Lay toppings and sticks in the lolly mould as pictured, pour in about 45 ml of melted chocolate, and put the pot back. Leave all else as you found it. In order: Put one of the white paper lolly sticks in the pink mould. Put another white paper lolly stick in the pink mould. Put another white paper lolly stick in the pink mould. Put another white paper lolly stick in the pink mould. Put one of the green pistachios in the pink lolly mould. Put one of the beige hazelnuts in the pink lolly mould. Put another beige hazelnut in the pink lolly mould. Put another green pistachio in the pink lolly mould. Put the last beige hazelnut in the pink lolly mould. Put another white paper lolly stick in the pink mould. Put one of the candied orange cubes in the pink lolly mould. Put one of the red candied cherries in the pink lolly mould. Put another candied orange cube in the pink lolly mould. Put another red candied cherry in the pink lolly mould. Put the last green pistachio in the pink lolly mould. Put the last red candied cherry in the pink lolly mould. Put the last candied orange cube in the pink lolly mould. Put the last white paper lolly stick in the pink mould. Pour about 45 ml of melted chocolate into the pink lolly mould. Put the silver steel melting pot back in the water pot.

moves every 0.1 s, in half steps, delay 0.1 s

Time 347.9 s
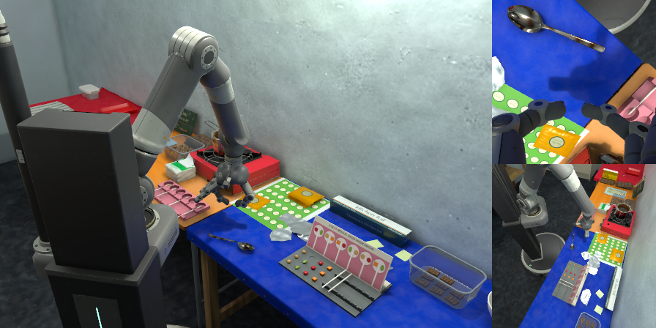C527 R491705573495600502404495526022t500476658i530624657m500521661r470625657e470556519

R579500423498488501500
R579500423497488499500
R577502424499488498500
R577508424499486498500
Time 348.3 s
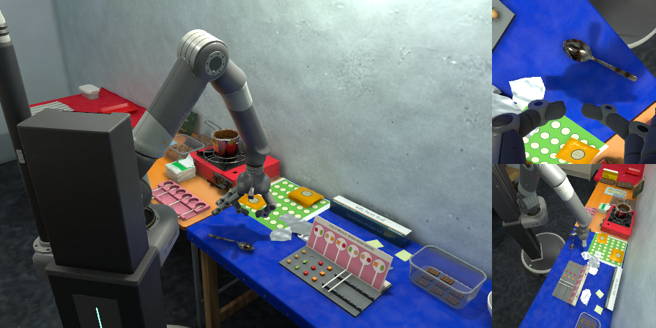C527 R509705556495600501401495516022t500476658i530624657m500521661r470625657e477556508

R577514424499486498500
R576522427499490498500
R574530428499494498500
R570538432499494498500
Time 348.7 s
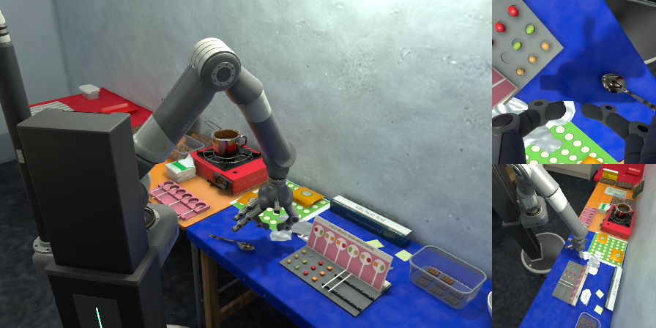C527 R526709539496600501400496506022t500476658i530624657m500521661r470625657e485560498

R562542440499494498500
R547536454499496498500
R530524470499498498500
R513510485
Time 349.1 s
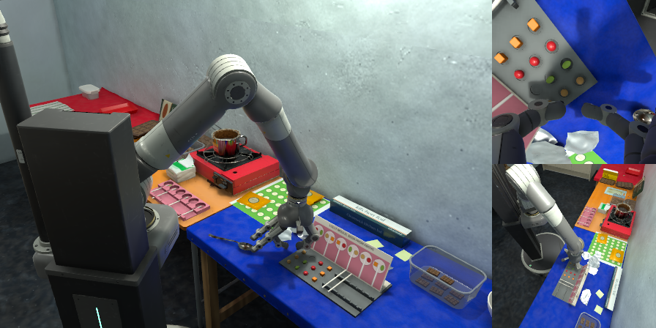C527 R539717525496600500400496502022t500476658i530624657m500521661r470625657e494568492

R503502496
hold
hold
R503512501
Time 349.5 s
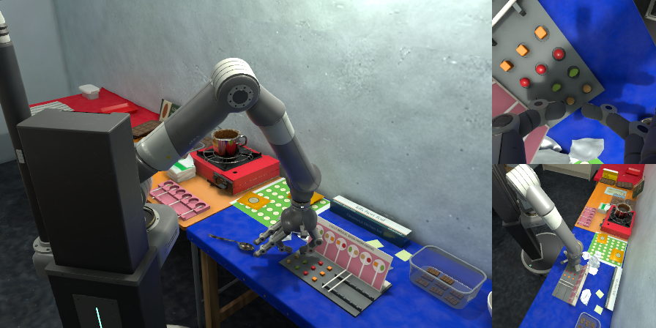C527 R541719524496600500400496502022t500476658i530624657m500521661r470625657e495569491

R505526502
R504530503500502500500
R501522502
R501512502
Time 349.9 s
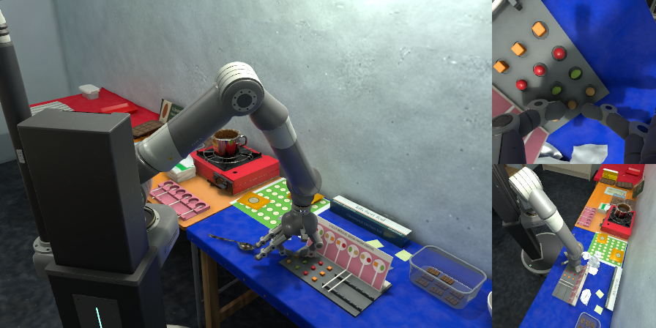C527 R542723524496600500400496502022t500476658i530624657m500521661r470625657e498572492

hold
hold
Rt500505500m500495499
Rt500506500
Rm500495500
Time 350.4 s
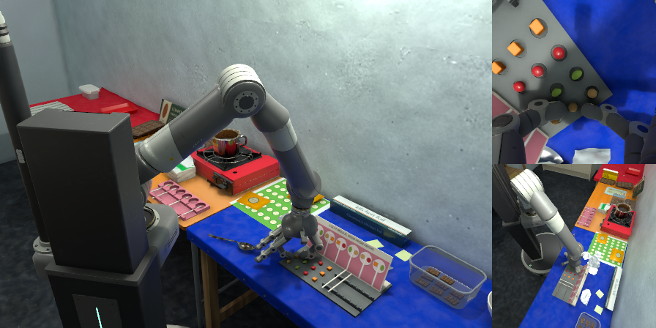C527 R542725524496600500400496502020t500477658i530624657m500520660r470625657e499574493

Rt500504500m500495500
Rt500503500m500495500
Rt500503500m500495500
Rt500504500m500498500
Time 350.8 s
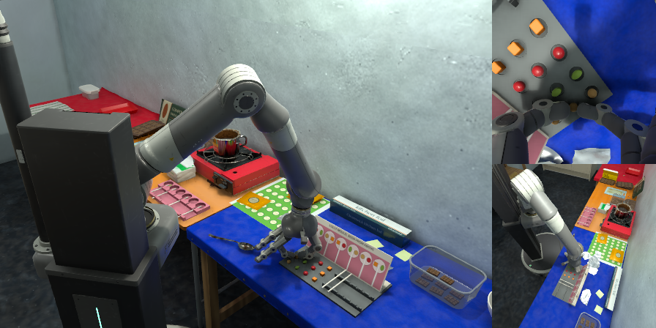C527 R542725524496600500400496502008t500483658i530624657m500514660r470625657e499573493

Rt500500499i500498501m500498499r500498502
Ri500496503m500498498r500495504
Ri500494505
Rt500502499i500495505m500497499r500496504
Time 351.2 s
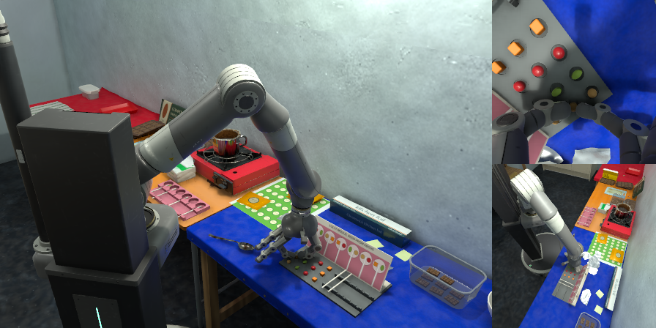C527 R542725524496600500400496502007t500483658i530622659m500513660r470623659e499573493

R500492500i500494505r500494505
R500484500
R500476500i500499501r500497502
R500472500i500498501
